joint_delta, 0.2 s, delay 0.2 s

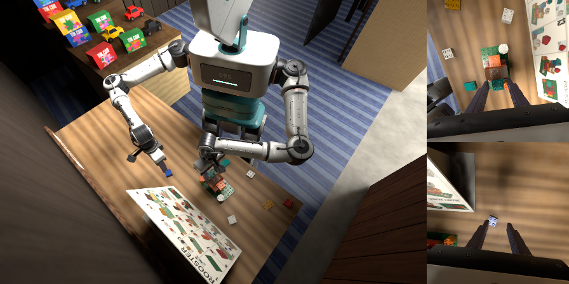R joints 74 48 -81 105 79 -89 83, 448 -219 83, 0 0 -100, -46 -89 0, 51. L joints 78 18 -87 99 79 -91 143, 414 23 89, 0 0 -100, 89 -46 0, 51. Torso joints 385. Base. Camera 749 195 938, -50 -22 -84, -34 94 -4

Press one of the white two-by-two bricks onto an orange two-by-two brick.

L514503514509516483504500 B500500500
